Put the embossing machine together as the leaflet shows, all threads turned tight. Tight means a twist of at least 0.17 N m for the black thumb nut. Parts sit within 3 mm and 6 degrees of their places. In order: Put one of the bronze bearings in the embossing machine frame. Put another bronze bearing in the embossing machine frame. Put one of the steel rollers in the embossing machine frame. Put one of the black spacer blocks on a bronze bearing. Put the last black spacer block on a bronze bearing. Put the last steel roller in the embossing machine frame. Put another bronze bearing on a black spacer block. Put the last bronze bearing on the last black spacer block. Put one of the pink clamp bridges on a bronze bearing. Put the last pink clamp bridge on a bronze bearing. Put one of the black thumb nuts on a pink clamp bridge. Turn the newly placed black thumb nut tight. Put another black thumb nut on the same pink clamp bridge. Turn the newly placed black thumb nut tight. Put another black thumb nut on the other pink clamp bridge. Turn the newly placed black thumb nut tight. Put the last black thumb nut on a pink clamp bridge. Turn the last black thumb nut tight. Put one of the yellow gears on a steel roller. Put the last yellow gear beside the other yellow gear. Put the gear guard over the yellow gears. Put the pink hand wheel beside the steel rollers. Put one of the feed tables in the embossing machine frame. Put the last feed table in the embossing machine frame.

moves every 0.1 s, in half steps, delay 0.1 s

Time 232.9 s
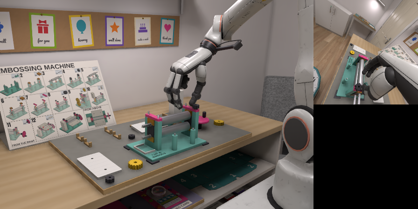C515 R532558490498600498407497463037t512541675i533599678m509599677r486557594l470555584e588461415

R516504473t508489502
R503502469t512496502
R492500472t513502501
R481500480t511507500
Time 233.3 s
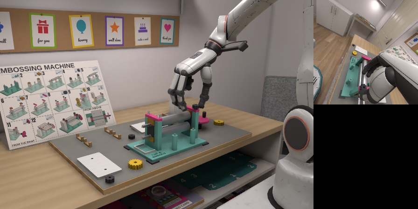C515 R534559486498600499407498463056t517522677i533599678m509599677r486557594l470555584e590460411

R475498491t507511499
R473498504t502513499
R477498514t498514499
R487498524t494513499
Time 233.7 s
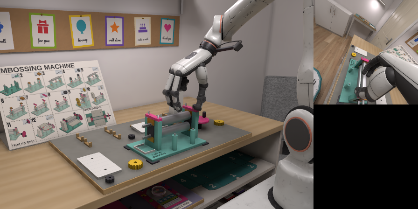C515 R530559484498600498407498464050t533528677i533599678m509599677r486557594l470555584e589460410

R495498530t492508499
R509498530t489501499
R521498522t487495500
R528502512t488489501
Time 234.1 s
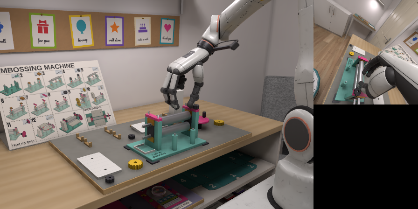C515 R529558489498600498407497464030t528548674i533599678m509599677r486557594l470555584e588461414

R532502502t489483503
R530502491t494476504
R524504479t500474505
R515506472t503473505
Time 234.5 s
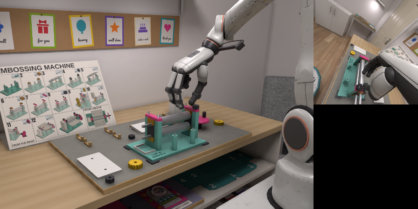C515 R533558489497600499407497463032t508546672i533599678m509599677r486557594l470555584e589460413

R505508470t512478505
R488510476
R478504485t516501502
R473500498t512508500
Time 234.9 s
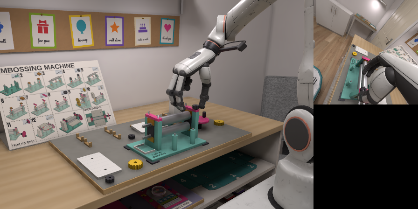C515 R533559484498600499407498463064t517514678i533599678m509599677r486557594l470555584e590460409

R476500509t508515500
R481500518t502520499
R490498524t498524498
R498498524t491528498
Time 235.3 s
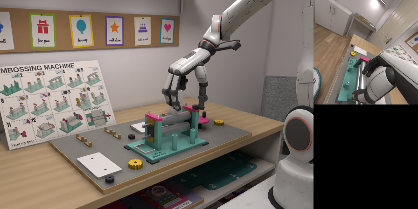C515 R530559487499600498407498464065t536513678i533599678m509599677r486557594l470555584e589460412

R507498521t487530497
R512498516t484530496
R514500506t483529495
R511500492t484528494
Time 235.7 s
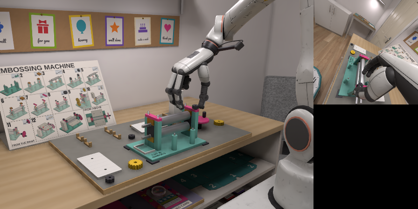C515 R533559490498600498407498464053t531525678i533599678m509599677r486557594l470555584e589461414

R507500482t488527494
R498498474t492525494
R489496471
R477496473t503524495
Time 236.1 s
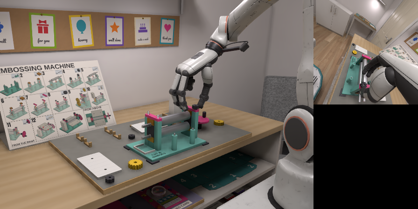C515 R536559487498600499407498463047t512531676i533599678m509599677r486557594l470555584e590460411

R467496477t507526495
R462496486t510530495
R461496494t510522498i500497500m500498501
R468486495t508515499i500495500m500496501
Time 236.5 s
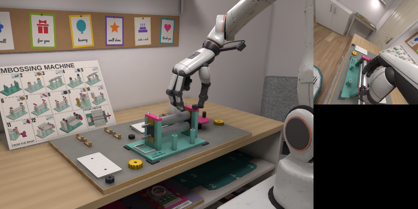C515 R533559486499600499407499464060t515518677i533599678m509599677r486557594l470555584e590460410

R479476492t505512499m500496500
R503472500t503509499i500495500m500494500
R528476512t501502499i501500500m500499500
R549494525t501505499i500493499m500492499r500500498l500500499
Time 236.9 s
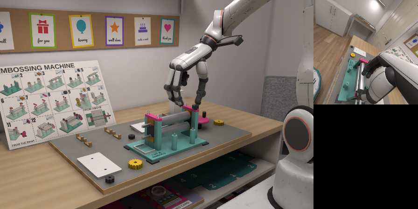C515 R531554486498600499407498463049t521523677i533593678m509594678r486557594l470555584e589460410

R550506526t501508499r500500496l500501497
R534522515t500509500i500498500m500498500r499500500l500500501
R513530505t500509501r500500502l500500501
R501522499t500512501
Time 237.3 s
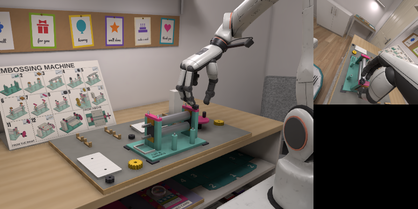C515 R540557490497600498407497463040t522528676i534589677m509589677r486557592l470555584e590460413

Rt500513500
Rt500509498i499496499m500496499r500500498l501500499
Rt500503499i500500501m501500500r499500500l501500500
R500500500500496500500t500504499i500499500m500498499
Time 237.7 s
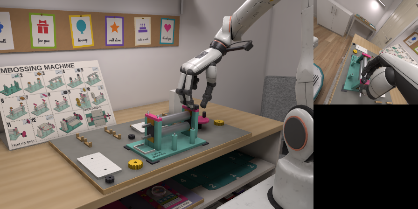C515 R540559490498600498407497463026t522541676i533589677m509589678r486557593l470555584e590460414

R500500500500478500500t500510498i500497499m500496498r500501497l500501498
R500500500500462500500t501514497i499494498m499494498r500500496l501500496
R500500500500470500500t501518495i499492497m499491497r500500496l501501496
Rt501518494i499492497m499490496r500500496l501501496
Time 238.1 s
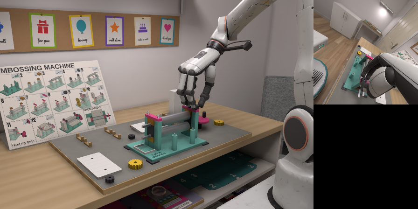C515 R540559491498600498415497447016t522549674i533586677m509587677r486557590l470556581e589461418

Rr500501496l501501496
Rt500511497i499495499m500493498r500501496
Rt500510497m501494498r500501496l500501497
R501498499500506500500r500501496l500501497
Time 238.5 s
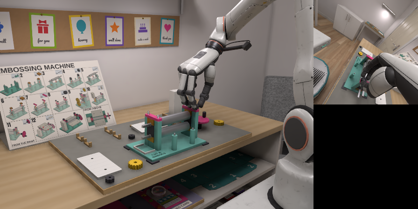C515 R540559491498600498416497445014t523550674i533585677m508586677r486558586l470557577e588462420

R501500499500530500500t499511497i499494499m500493498r500501496l500501497
R503500497500556500500
R502498496501568499500t500513496m499492497r499501497l500501498
R502500496503570500500t501516495i499493498m500490496r499502498
